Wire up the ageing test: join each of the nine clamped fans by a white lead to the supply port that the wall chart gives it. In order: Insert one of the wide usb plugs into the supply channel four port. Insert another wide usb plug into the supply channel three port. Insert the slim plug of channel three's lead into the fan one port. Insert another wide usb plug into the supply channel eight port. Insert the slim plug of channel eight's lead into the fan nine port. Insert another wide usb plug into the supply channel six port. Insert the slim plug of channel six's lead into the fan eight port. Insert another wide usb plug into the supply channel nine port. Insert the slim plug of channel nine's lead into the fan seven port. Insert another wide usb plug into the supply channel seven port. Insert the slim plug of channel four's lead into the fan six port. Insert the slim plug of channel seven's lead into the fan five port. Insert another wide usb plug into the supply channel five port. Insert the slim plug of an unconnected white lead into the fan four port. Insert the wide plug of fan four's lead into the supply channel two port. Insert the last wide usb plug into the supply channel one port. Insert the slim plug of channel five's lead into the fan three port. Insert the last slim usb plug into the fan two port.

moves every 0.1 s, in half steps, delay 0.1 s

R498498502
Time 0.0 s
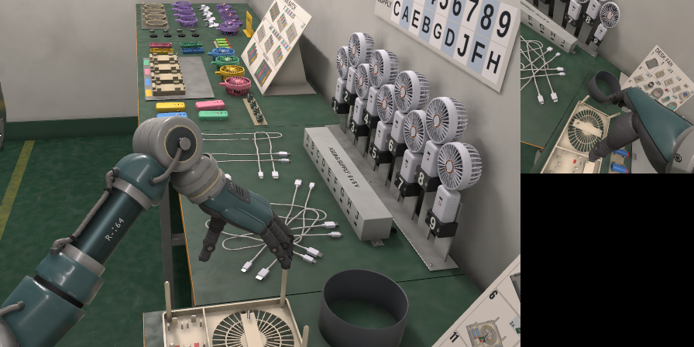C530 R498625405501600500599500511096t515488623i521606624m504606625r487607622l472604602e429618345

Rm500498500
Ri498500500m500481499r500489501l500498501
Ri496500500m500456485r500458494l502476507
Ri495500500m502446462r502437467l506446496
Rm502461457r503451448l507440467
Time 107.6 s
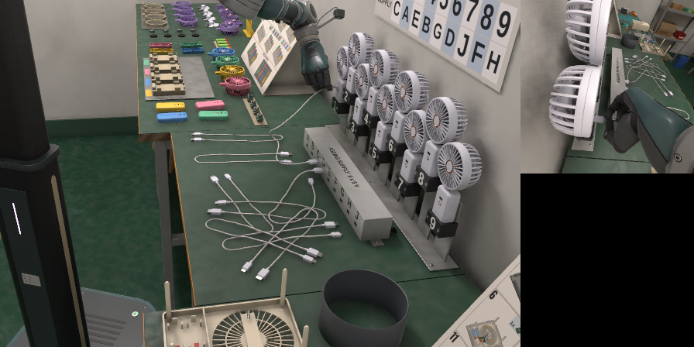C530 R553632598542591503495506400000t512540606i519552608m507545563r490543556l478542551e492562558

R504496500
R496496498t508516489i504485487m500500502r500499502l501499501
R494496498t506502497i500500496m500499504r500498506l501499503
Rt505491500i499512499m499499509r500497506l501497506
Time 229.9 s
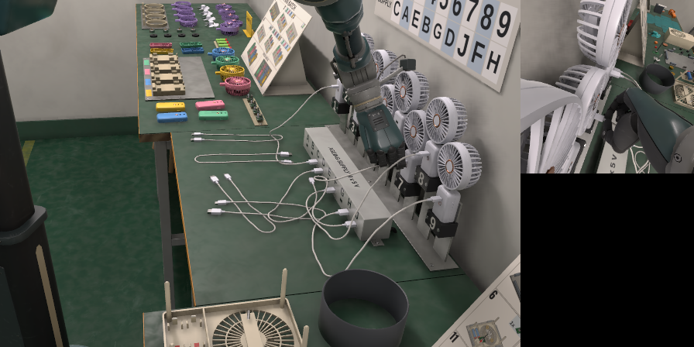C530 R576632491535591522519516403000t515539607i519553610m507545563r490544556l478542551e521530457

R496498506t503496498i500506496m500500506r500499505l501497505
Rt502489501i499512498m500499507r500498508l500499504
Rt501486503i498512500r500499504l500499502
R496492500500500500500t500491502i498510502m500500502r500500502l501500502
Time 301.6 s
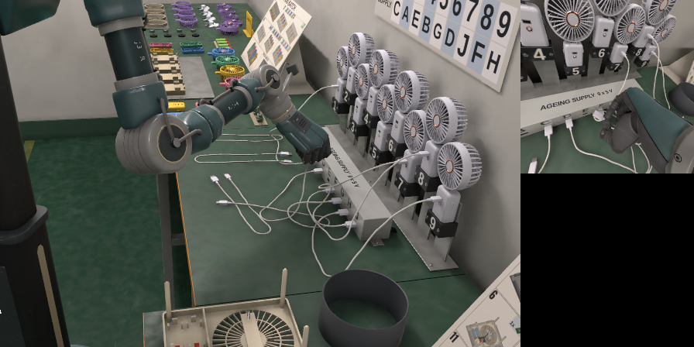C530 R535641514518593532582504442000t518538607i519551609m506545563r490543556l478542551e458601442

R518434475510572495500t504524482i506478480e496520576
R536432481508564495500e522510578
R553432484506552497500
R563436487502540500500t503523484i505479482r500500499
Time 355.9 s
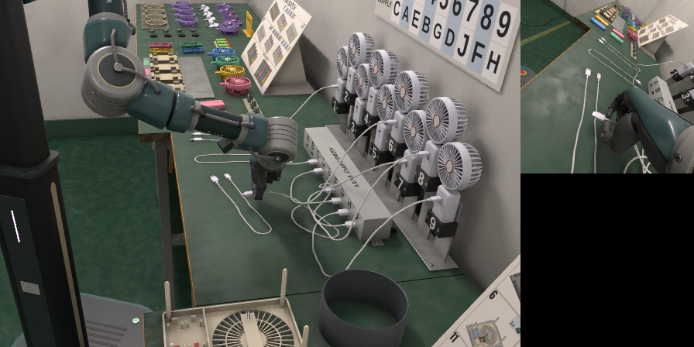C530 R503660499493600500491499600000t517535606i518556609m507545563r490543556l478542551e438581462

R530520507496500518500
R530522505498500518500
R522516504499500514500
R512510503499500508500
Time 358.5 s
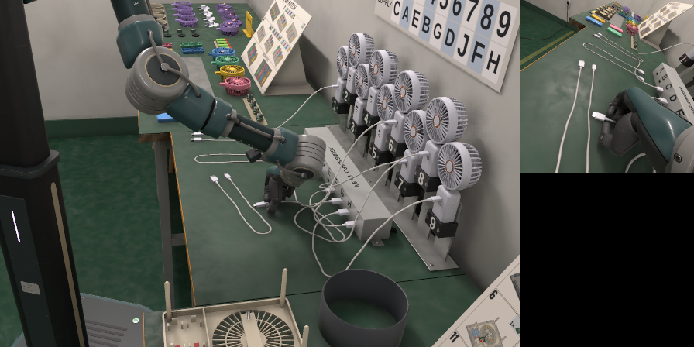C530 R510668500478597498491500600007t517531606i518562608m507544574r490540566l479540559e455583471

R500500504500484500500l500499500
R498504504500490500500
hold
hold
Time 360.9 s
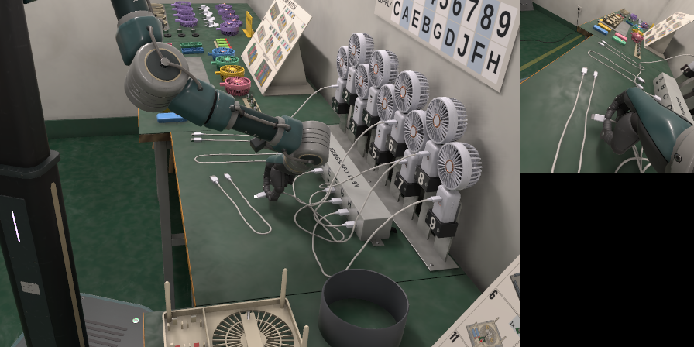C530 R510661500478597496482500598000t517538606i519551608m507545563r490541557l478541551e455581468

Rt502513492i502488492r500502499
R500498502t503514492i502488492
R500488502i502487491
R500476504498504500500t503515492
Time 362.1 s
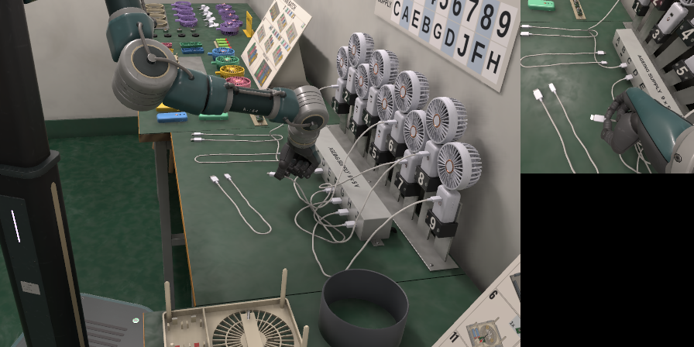C530 R516652504460591489548532582000t516539606i519551607m507545563r490543556l478542551e451578463

R521482510508580501500t505523484
R521482510510578499500t506522485i505481484
R519484510508578497500t505519488i504483487
R519484510508578495500t505517490i504485489m500500501r499500501l501500501
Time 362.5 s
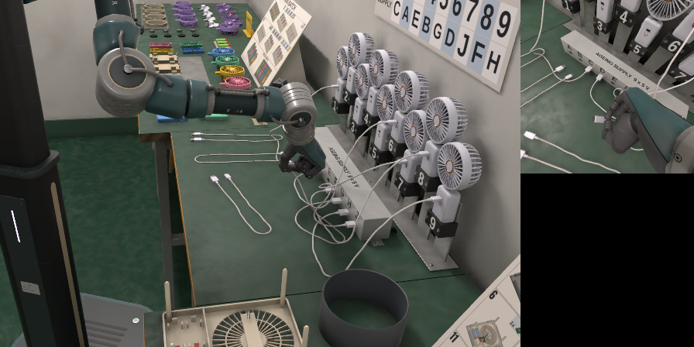C530 R521649506460590518585530543000t515539606i519550607m507545563r490543556l478542551e443582464

R519482512509578493500t505514492i503488491r499500502l501499502e447542538
R519482514509578493500t504511494i502490493m499499502r500499502
R519482516509580491500t504508496i502493495m499499503r500499502l500499502
R519482516509580489500t503505498i501496497m500499504r500499503l500499502
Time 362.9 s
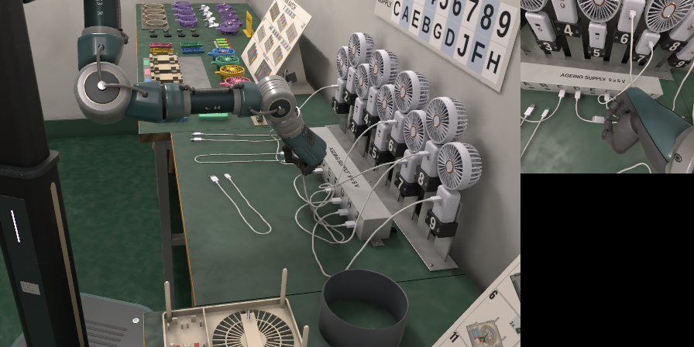C530 R528644509485589543596524483000t515539606i519550608m506544565r490542558l479541553e431591471

R519482516509578487500m500500504r500499503l500499503
R521482518509576485500m500500503r500499503
R524480520506576480500m500500502l501500502e484544613
R532480527502576478500e503530589
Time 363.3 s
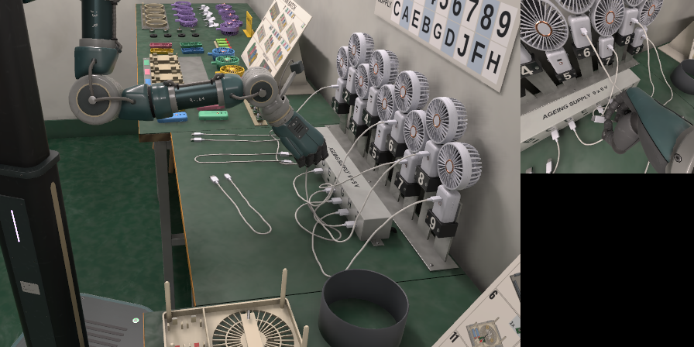C530 R534640513522585548574518435000t515539606i520551608m506544569r490541562l478540556e422602491

R545476534490574471500e530518571
R561472539479568466500e556514579
R573470542467558467500e576510603
R578472547458550472500e595500612
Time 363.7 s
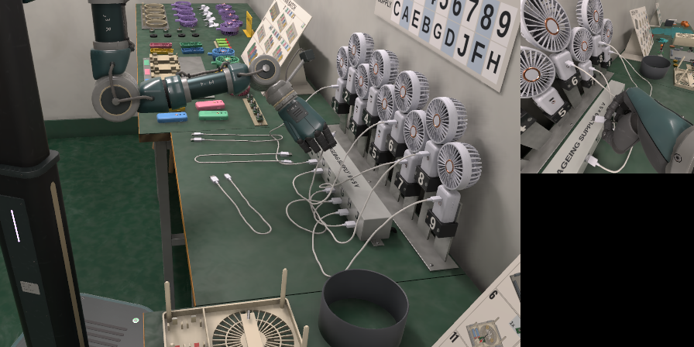C530 R544635517555580525538503408000t514538606i520551608m506544570r490541562l479540557e426607509

R577480545457542488500e612484602
R565490538459536505500
R539502519474522520500m500500501
R514512505488510527500
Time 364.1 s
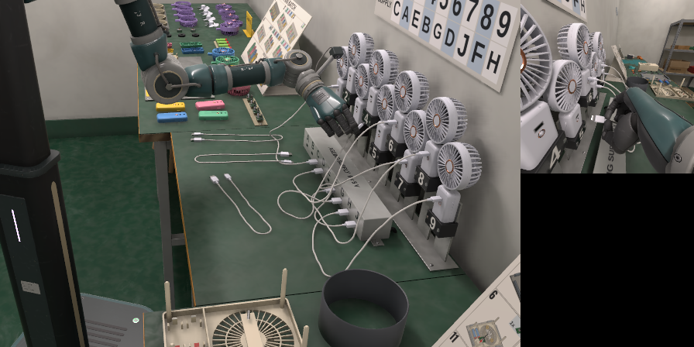C530 R561632525562576479505469405000t514538606i520551608m506544570r490541562l479540557e448604530

R498510496496504518500m500500499
Rm500500499
R496498498502500502500l500500499
hold
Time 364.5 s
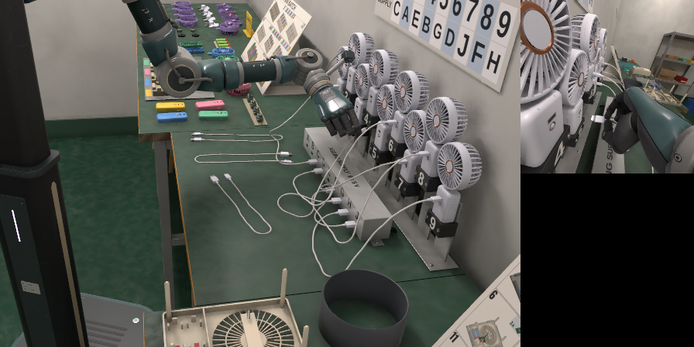C530 R561634525553581475506467406000t514538606i520551608m506544570r490541562l479540556e454601534

hold
hold
hold
R496498498
R496498496
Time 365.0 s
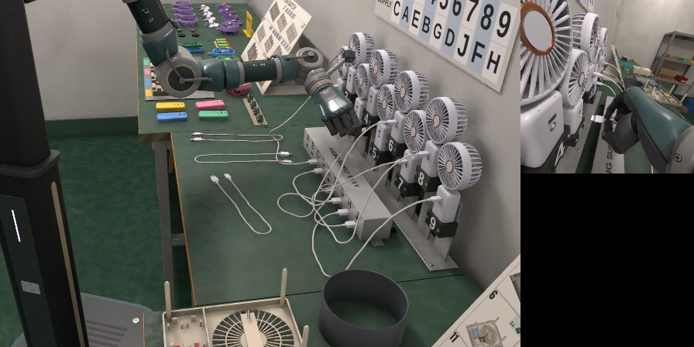C530 R561634525552582475506468406000t514538607i520551608m506544570r490540562l478540556e454601534

hold
hold
hold
R492500497510504503500
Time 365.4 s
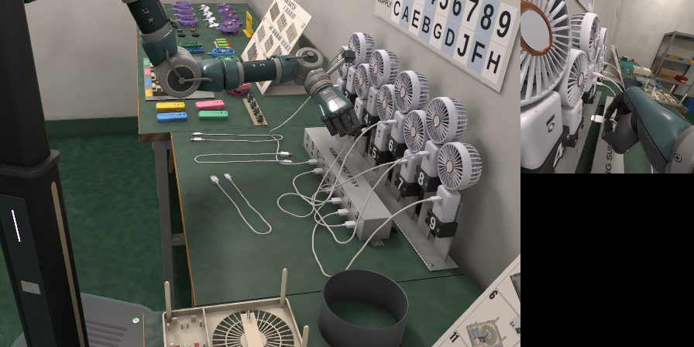C530 R561634525552582475506468405000t514538607i520551608m506544570r490540562l478540556e454602534

R488500497521510510500
R480500494537518517500
R474502494550522520500
R470504493556524521500
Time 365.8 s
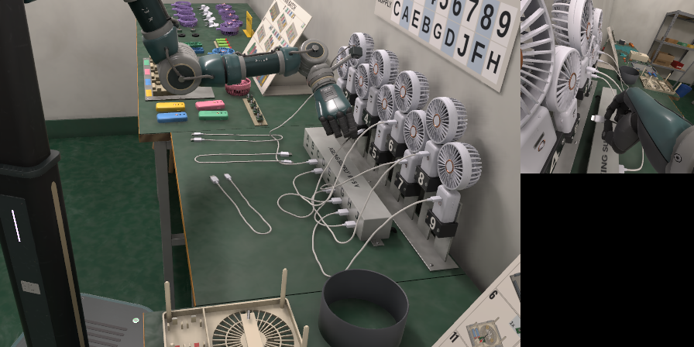C530 R558634525543590488499488401000t514538607i520551608m506544570r490540562l478540556e455601537

R470504493557524519500r500501499
R476502494545520514500
R482502494529514510500
R490500497516506505500
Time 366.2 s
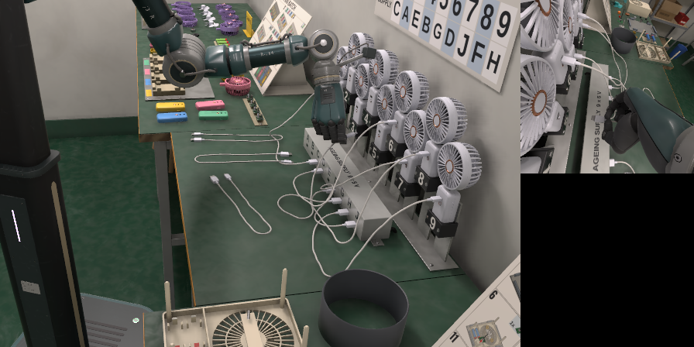C530 R553636525532593517483523404000t514538607i520551608m506544570r490541561l478540556e458598544

hold
hold
hold
R514500501
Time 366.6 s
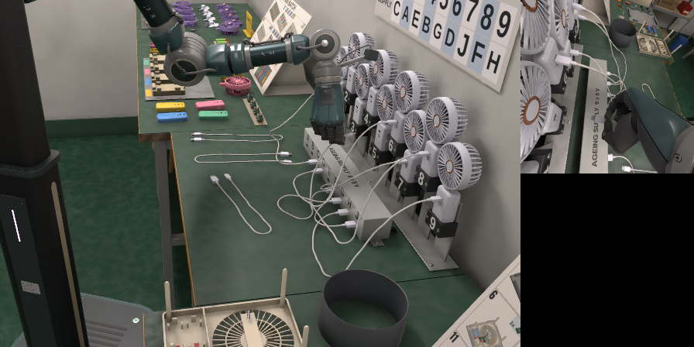C530 R552636525531593520481527406000t514538607i520551608m506544570r490541561l478540556e458597544

R534500507500500502500m500500499
R551500510500500504500r500500499
R555500511m500500498l500500499
R540498507r500500498
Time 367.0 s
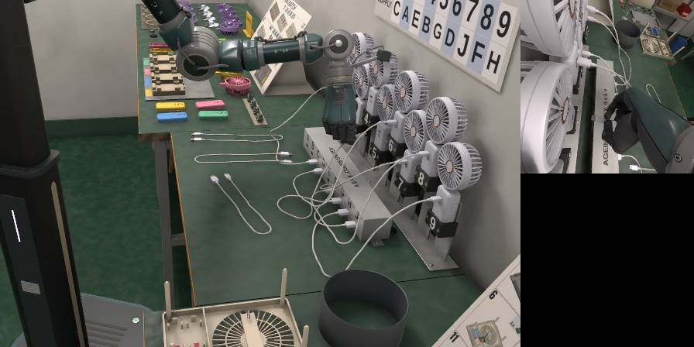C530 R560636526529594520480526405000t514538607i520551608m506544569r490541561l478540555e465594544

R520496504m500500498l500501498
R506496501
R504498500m500501498r500501499
R504498500r500501499l501500499
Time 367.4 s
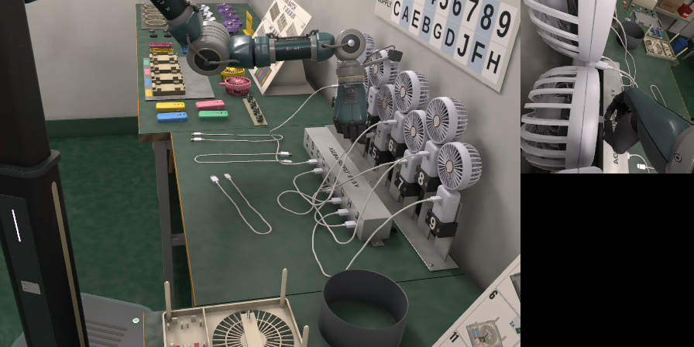C530 R565636528529594520480526405000t514538607i520551608m507544567r490541559l478541553e471590544

R504498500r500501499
R502498500m500500499
R500498500
R500498500
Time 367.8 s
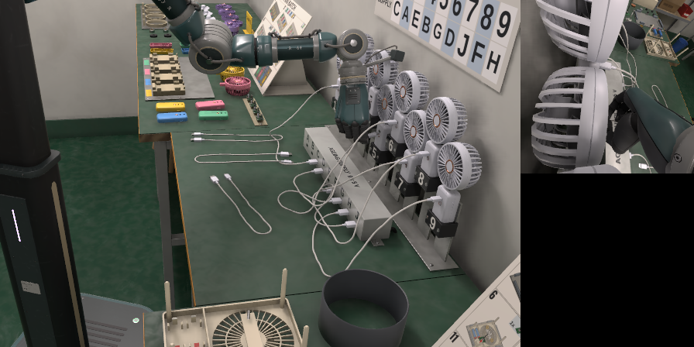C530 R567636528529594520480526405000t514538607i520551608m507545565r490542558l479541553e473589544

R502496500
R502494500
R502492498
R502490498
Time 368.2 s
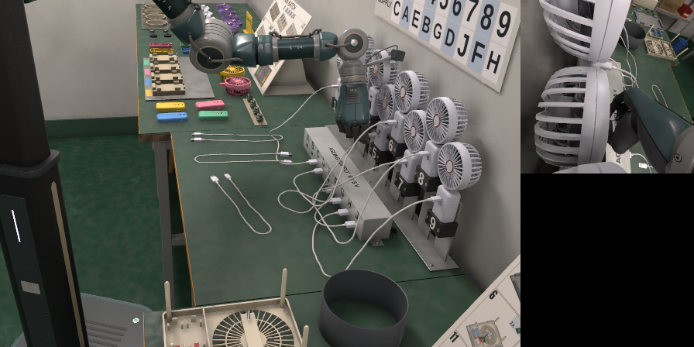C530 R567636528529594520480526405000t514539606i520552608m507545565r490542558l479541553e473589544

R502488498m500500501
R504488500m500500502r500499501l500500501
R504488500
R504488498m500499502
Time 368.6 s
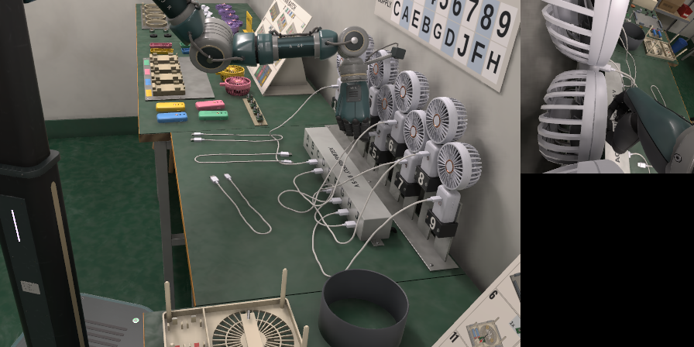C530 R567635528529594520480526406000t514539607i520552608m507544566r490542559l479541553e473589544

R506488499r500500501l500499501
R506490499
R504490498
R504490498
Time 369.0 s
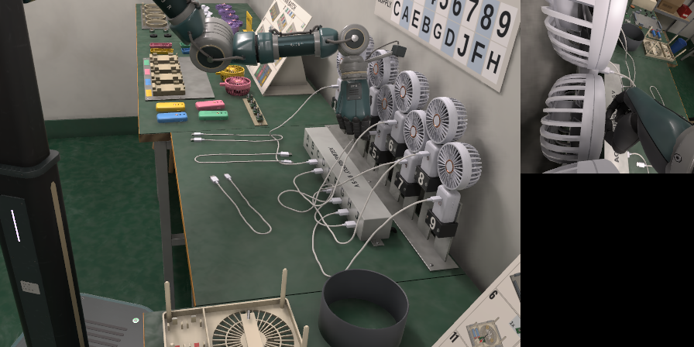C530 R567634528529594520480526406000t514539607i520552608m507544568r490541560l478540554e474588544

R504490498
Rt504506497i501493497m500501499r500500499l500501499
hold
Rt504507496i501492496m500501498r499501498
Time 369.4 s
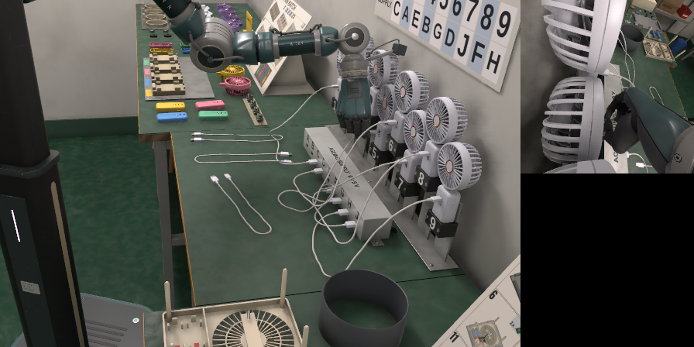C530 R567633527529594520480526406000t514539607i520552608m507544567r490541559l478540554e474588544

Rt504505497i500494497m500500499
Rr500500501l501500500
R508494503t504506497i501493497m500499502l501499501
R512494503t504507496i501493496m500499503r500499502l501499502
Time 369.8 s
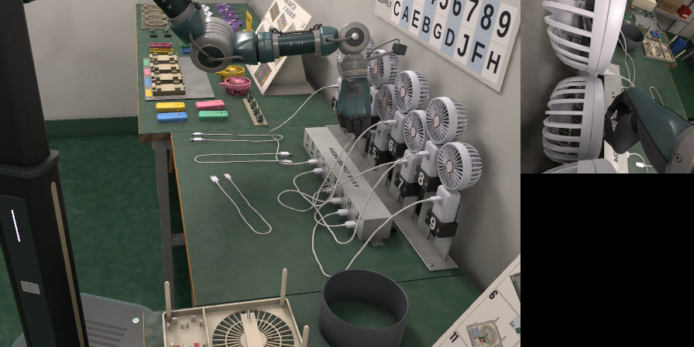C530 R567633527529594520480526406000t514538607i519552608m507544566r490542559l478541553e474588544

R516494505i501492496r500499502
R519494508t504507496
R521494508500498498500
R522496506t505508495i502490495
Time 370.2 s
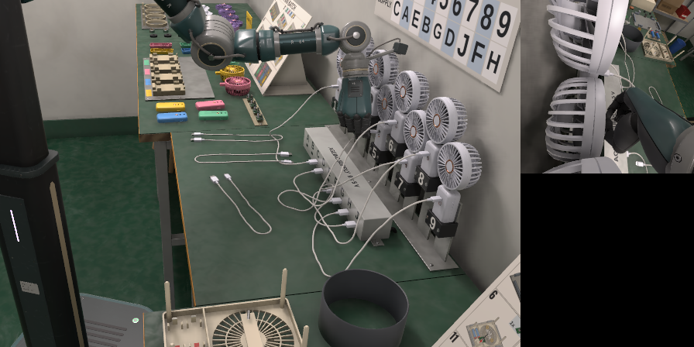C530 R567632528528594520480526406000t514539607i519553608m507543569r490541561l479540555e475587544

R521500508
Rt505509494i503488494
R521500508
hold
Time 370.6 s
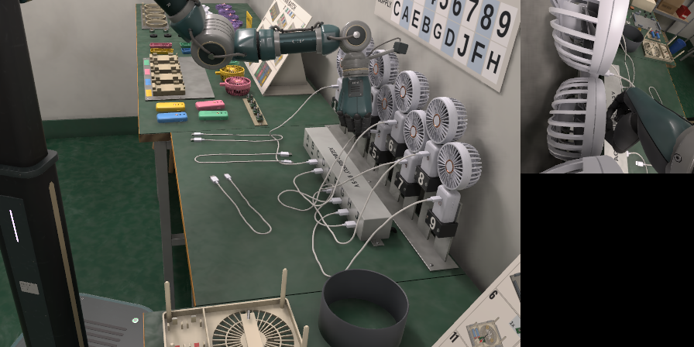C530 R567632528528594520480526406000t514540606i519554608m507543569r490541561l479540555e476587544

Rt505511493i503486493m500500499r500501499
hold
R523498508
Rt505512492i503484492l500501499
hold
Rt505513492i503483491m500501499r500500499
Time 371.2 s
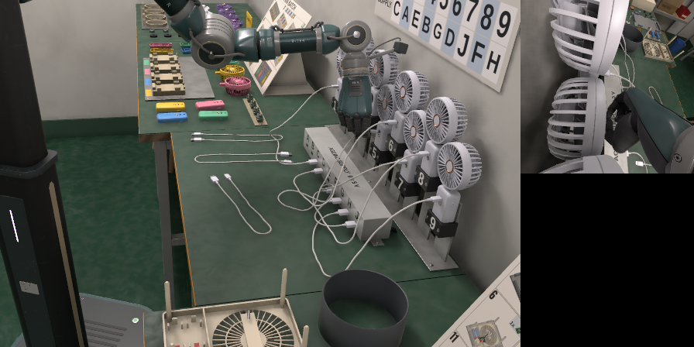C530 R567632528528594520480526406000t514540607i519554608m507543568r490542560l479540555e476587544

Rt506514491i504483490l500500499
R524500506
R524502506t506515490i504482489m500500499r500500499
R526502506
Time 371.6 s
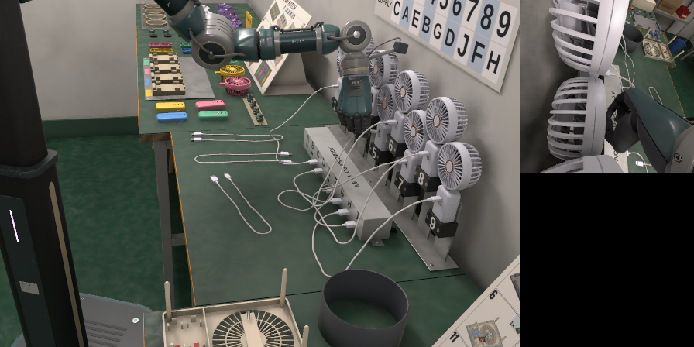C530 R567632528528594520480526406000t514540607i519554608m507544567r490542560l478541554e476587544

Rt506516489i504481488
R527500508
R529500509t506517488i504480487m500500499r500501499l500500499
R531498509
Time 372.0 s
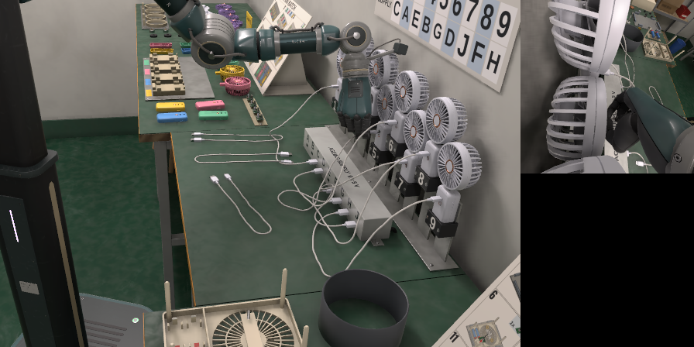C530 R567633528528594520480526406000t514541606i519554608m507544566r490542559l478541554e476587544

Rt507517487i505479487
R532494507
R532494507t507518486i505478485m500500499r499500499l501501499
R531494509
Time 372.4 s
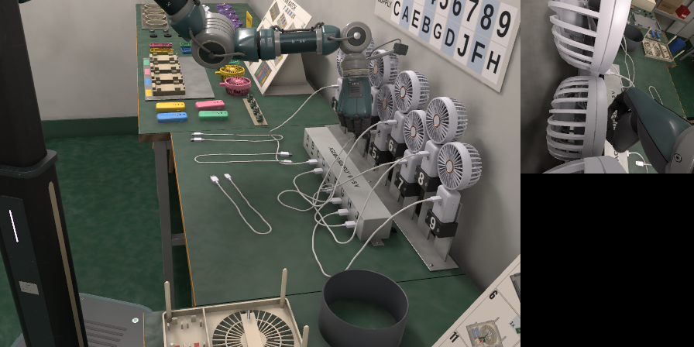C530 R567632528528594520480526406000t514541606i519554608m507544565r490543558l478541553e476586544

Rt507519485i505477485
R531498509
R531500509t507520484i505476484m500500499r500500499
hold
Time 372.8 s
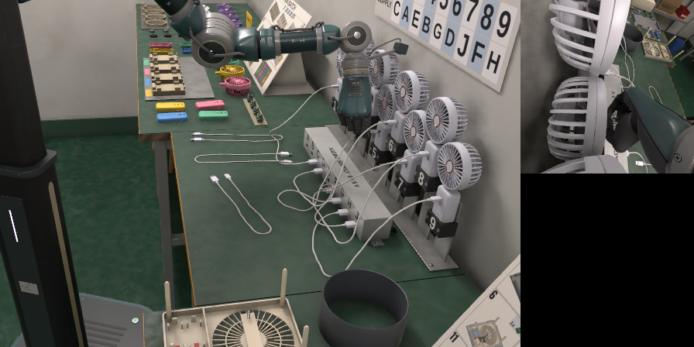C530 R567632528528594520479526406000t514541606i519554608m507544564r489542557l479541552e476586544

Rt508521483i506476483m500501499l500500499
hold
hold
R524496504
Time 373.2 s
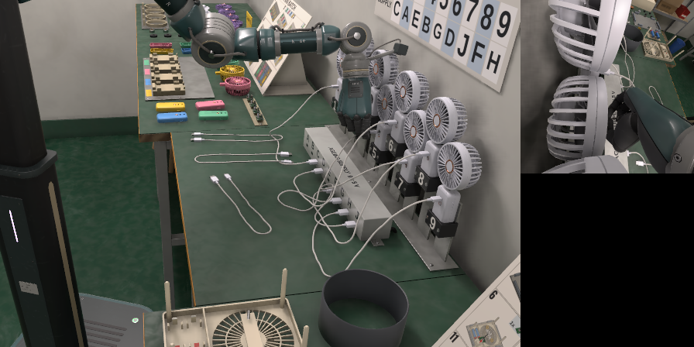C530 R567633528528594520479526406000t514542606i519555607m507545563r490542557l478541551e476586544

R514498497
R506500495
R499500494
R495498494
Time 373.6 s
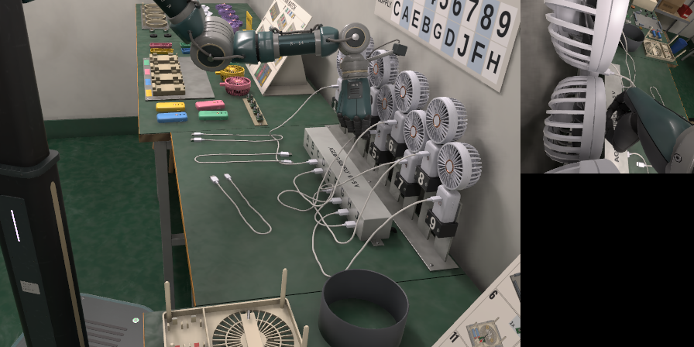C530 R567633528529594520481526406000t514541607i519553608m507545563r490542556l478541551e474588544

R490496495500500498500i506476482r500501499
R482496494500502496500
R472498494500502496500
R468498493498500496500
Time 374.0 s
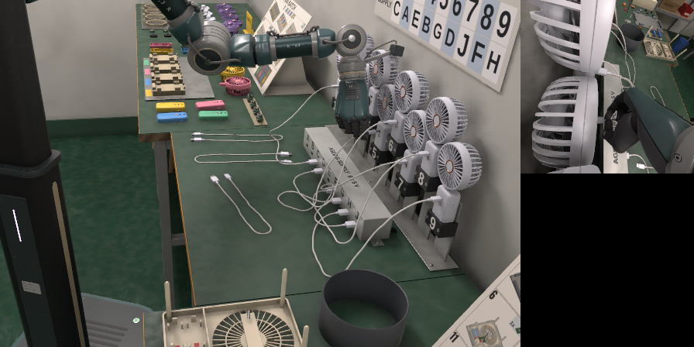C530 R565633527531593520480527406000t514540607i519551608m507545563r490543556l478541551e472590544

R470500495498500496500t507521485i505480484
R472500494500502496500t506518488i504483487r500500501l500500501
R474500494500502496500t505515490i503485489m500499501
R472502494500502496500t505513492i503487492m500499502r500499502l501499502
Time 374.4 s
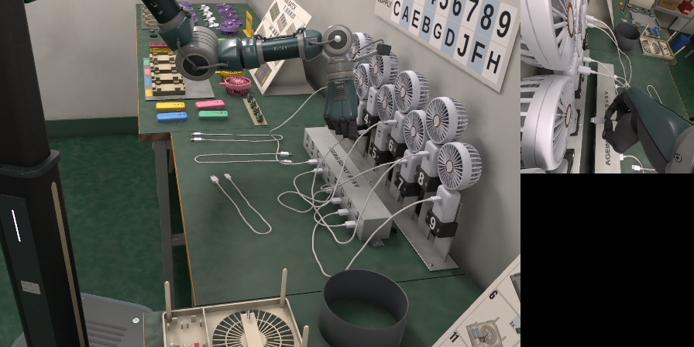C530 R559633525534592519480527406000t514539607i519551608m507545563r490543556l478542551e465594545

R474500494500502496500t505510494i502490494m500499503r500499502l501499502e477514492
R478500496
R484500497498500498500t504508495i501493495m500500503r500499502l500500502
Rt504506497i501495497m500500503r500499503
